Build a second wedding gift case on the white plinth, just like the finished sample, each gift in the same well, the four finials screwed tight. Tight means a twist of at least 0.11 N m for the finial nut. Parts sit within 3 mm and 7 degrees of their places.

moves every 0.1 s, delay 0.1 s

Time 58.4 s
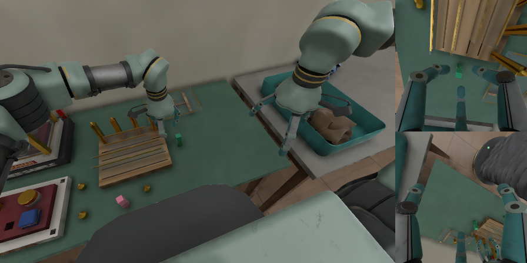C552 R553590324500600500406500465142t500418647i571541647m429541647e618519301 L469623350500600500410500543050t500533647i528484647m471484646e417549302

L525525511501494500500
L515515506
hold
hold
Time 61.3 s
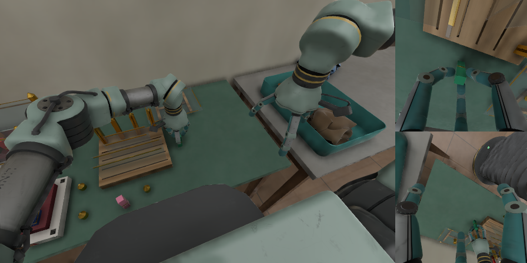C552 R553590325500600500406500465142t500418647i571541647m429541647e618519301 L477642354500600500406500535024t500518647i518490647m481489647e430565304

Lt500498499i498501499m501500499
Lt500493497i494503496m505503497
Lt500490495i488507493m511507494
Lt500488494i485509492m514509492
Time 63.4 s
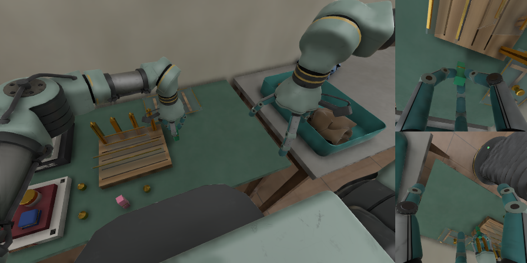C552 R553590324500600500406500465142t500418647i571541647m429541647e618519300 L473626352500600501406500535019t500516646i515491646m484490646e423553304

L469445479
L464461475499501500500i488509493m512509493
L452478468499501500500
L439489461
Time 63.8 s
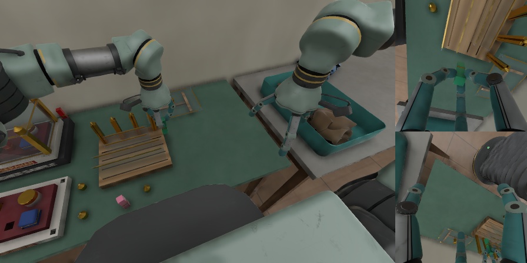C552 R553590325500600500406500465142t500418647i571541647m429541647e618519301 L464608346500600501407500536019t500516646i515491646m484490646e412541299

L429496454499502500500
L423498451
L421499449
L421499448499502500500
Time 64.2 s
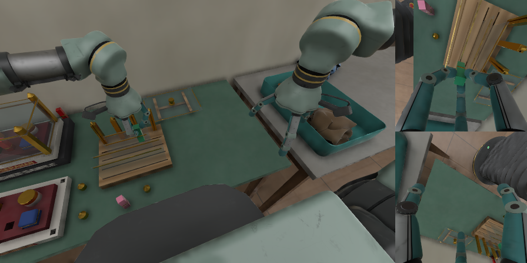C552 R553590324500600500406500465142t500418647i571541647m429541647e618519300 L445606333500600500407500537019t500516646i515491646m484491646e391538288

L420500448
L421500448
L421504448500502500500
L421508448
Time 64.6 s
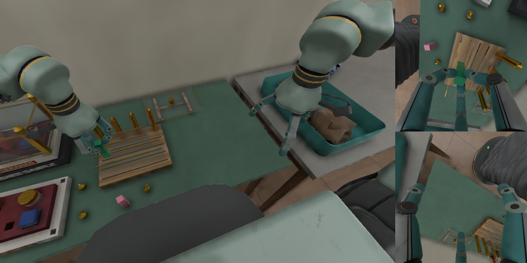C552 R553590325500600500406500465142t500418647i571541647m429541647e618519301 L420606318501600500408501539019t500516647i515491646m484491646e372537267

L422513448500502501500
L422517449
L423520449499502501500m511510493
L423521449e483513426
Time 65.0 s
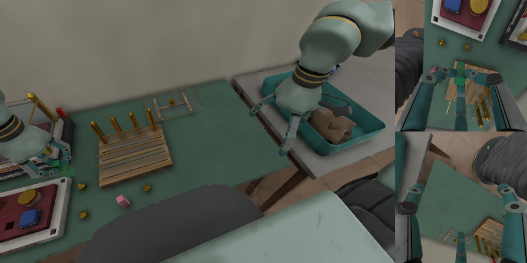C552 R554590325500600500406500465142t500418647i571541647m429541647e618519301 L395609302500600501408500540019t500516647i515491646m484491646e359540242

L423521449e489511430
L423521450500501500500
L424522450500502500500
L425523451
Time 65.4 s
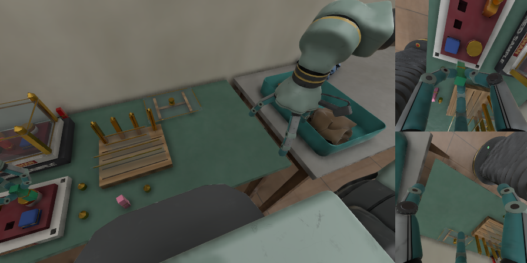C552 R554590325500600500406500465142t500418647i571541647m429541647e618519301 L371616287501600500409501542019t500517647i515491646m484491646e355544220

L432523455
L443522462499501501500
L460521472
L476519483
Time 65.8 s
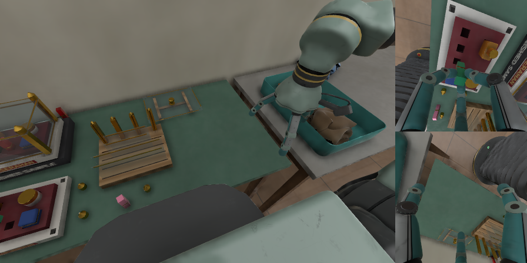C552 R553590325500600500406500465142t500418647i571541647m429541647e618519301 L350623273501600500410501543019t500517647i515491646m484491646e355549204

L489514491
hold
hold
hold
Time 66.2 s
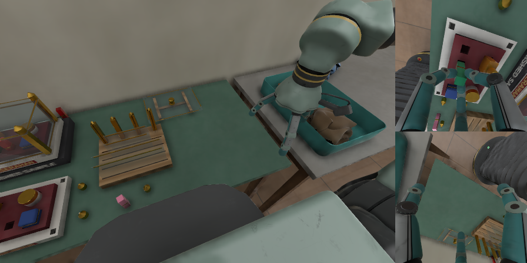C552 R554590325500600500406500465142t500418647i571541647m429541647e618519301 L343628268501600499410501544019t500517647i515491646m484491646e355550202

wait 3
L501499500
L502499501
hold
hold
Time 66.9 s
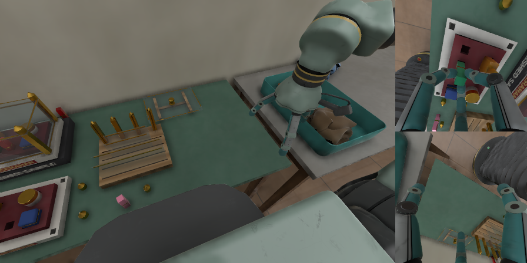C552 R554590325500600500406500465142t500418647i571541647m429541647e618519301 L343628268500600499410501543019t500517647i515491646m484491646e355550202

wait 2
L501501498502500501500i490508494m511511493
L501503498503499501500
L501505498
L500505498
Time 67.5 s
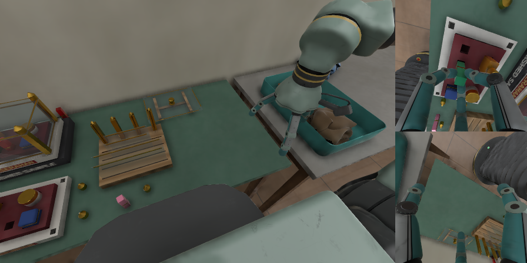C552 R554590325500600500406500465142t500418647i571541647m429541647e618519301 L344629269500600500410500543019t500517647i515492646m483491646e355551202

L500505499
L500505499
L501503499
hold
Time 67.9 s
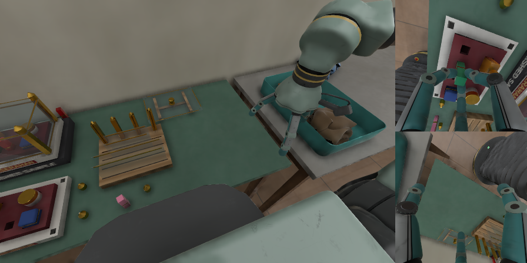C552 R553590325500600500406500465142t500418647i571541647m429541647e618519301 L344631268499600502410499543019t500517647i515492646m483491646e355551201

hold
hold
L500504499
L500508499
L500510499
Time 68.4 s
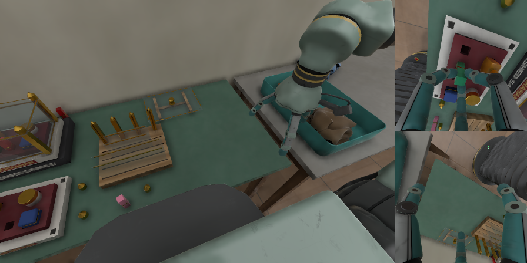C552 R554590325500600500406500465142t500418647i571541647m429541647e618519301 L344631268499600502410499543019t500517647i515492646m483491646e355551201

L501509500
L501506500
Lt500491496i493506496m509508495
Lt500497499i498502499m503503499
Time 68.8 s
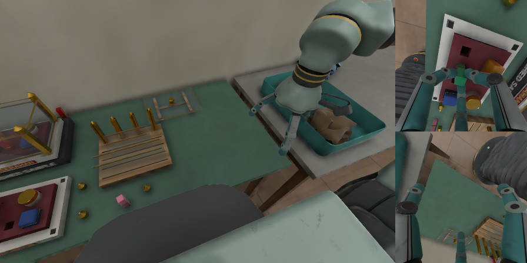C552 R554590325500600500406500465142t500418647i571541647m429541647e618519301 L344634268499600502410499543019t500517647i515492646m483491646e355552202

Lt500501500i501500500m499500500
Lt500502500i502499500m498499500
Lt500503500i503498500m497498500
Lt500504500i504498500m496498500
Lt500506499i505497500m495497500
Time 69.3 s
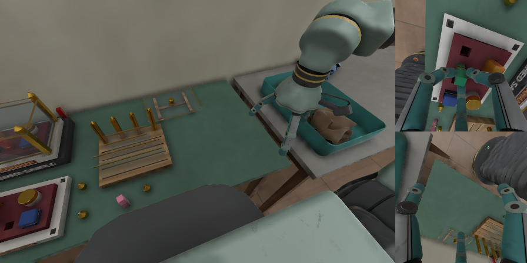C552 R553590325500600500406500465142t500418647i571541647m429541647e618519301 L344635269499600502410499543025t500520647i517490646m481490646e355552202

Lm498498500
hold
Lt500501500
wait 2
L500492499
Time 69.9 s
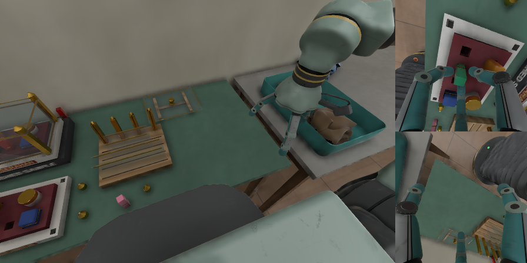C552 R553590325500600500406500465142t500418647i571541647m429541647e618519301 L344635269499600502410499543035t500525646i522488646m478488646e355552203

L501484499t500505500i505497500m496497500
L506473500500502500500t500508500i507496500m493496500
L513467502500505500500
L528472505500510500500
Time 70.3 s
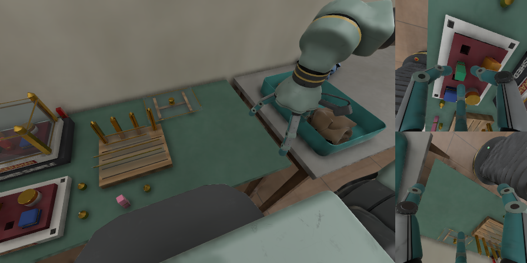C552 R554590325500600500406500465142t500418647i571541647m429541647e618519301 L344630269499600502410499543045t500531646i526485646m474485646e355551201

L543482510500517500500
L561494513499523500500e499494517
L573501517499528500500e497492528
L582505518499531500500e497492540
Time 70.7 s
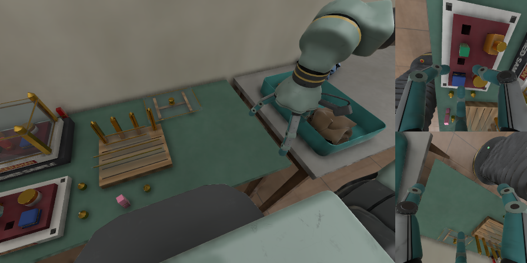C552 R553590325500600500406500465142t500418647i571541647m429541647e618519301 L358625272499600502419499559050t500533646i528484646m471484646e355550202

L586506519500533500500e498492548
L588506519500534500500
L588506519500534499500
L588506518499534499500
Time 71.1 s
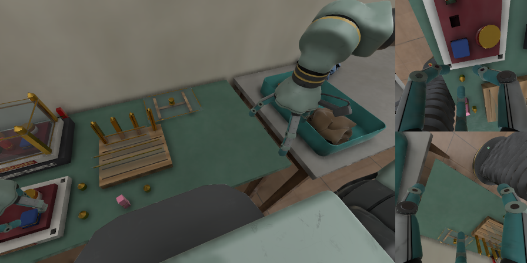C552 R554590325500600500406500465142t500418647i571541647m429541647e618519301 L384627279499600501445498583050t500533646i528484646m471484646e354548216

L588506519499533499500
L588507519500533499500e524499590
L587507518500533499500
L580506517500531499500
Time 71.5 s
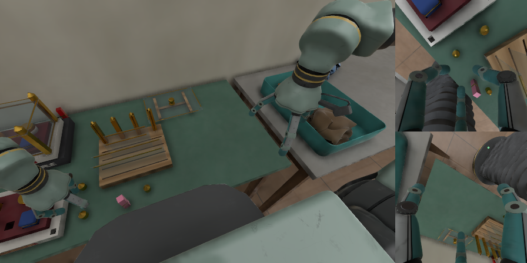C552 R553590325500600500406500465142t500418647i571541647m429541647e618519301 L411629285499600500478500597050t500533646i528484646m471484646e358547241

L571505514500527499500
L554504511500520499500
L537502507500514499500
L521501503500508499500
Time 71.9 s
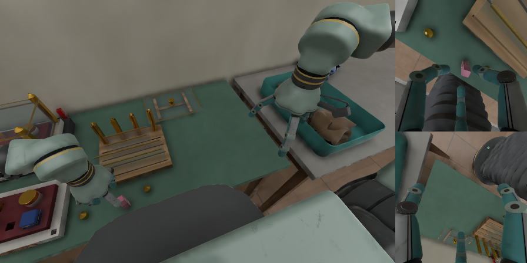C552 R555593327500600500406500466142t500418647i571541647m429541647e620521303 L433633293500600500506500600050t500533646i528484646m471484646e370551269

hold
hold
hold
hold
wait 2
